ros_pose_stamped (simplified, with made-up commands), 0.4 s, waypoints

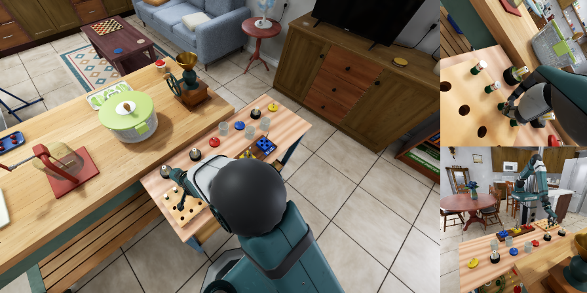R 61 563 52, 16 5 -99, -20 98 2, 2, tips 15 33 124, 16 58 125, 7 44 73. Base. Head 50 57. Camera -15 227 805, 35 42 -84, 77 -64 0
pose: {position: {x: 0.0608, y: 0.5628, z: 0.0516}, orientation: {x: -0.097, y: 0.992, z: 0.019, w: 0.081}}
gripper: {position: 0.0023}
thumb: {thumb_x: 0.0152, thumb_y: 0.0334, thumb_z: 0.1242}
index: {index_x: 0.0158, index_y: 0.0580, index_z: 0.1252}
middle: {middle_x: 0.0067, middle_y: 0.0435, middle_z: 0.0726}
base: {forward: 0.0000, left: 0.0000, turn_left: 0.000}
head: {pan: 0.872, tilt: 0.995}

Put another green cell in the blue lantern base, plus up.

pose: {position: {x: 0.0623, y: 0.5632, z: 0.0687}, orientation: {x: -0.097, y: 0.992, z: 0.019, w: 0.081}}
gripper: {position: 0.0000}
thumb: {thumb_x: 0.0161, thumb_y: 0.0428, thumb_z: 0.1214}
index: {index_x: 0.0178, index_y: 0.0480, index_z: 0.1222}
middle: {middle_x: 0.0067, middle_y: 0.0435, middle_z: 0.0685}
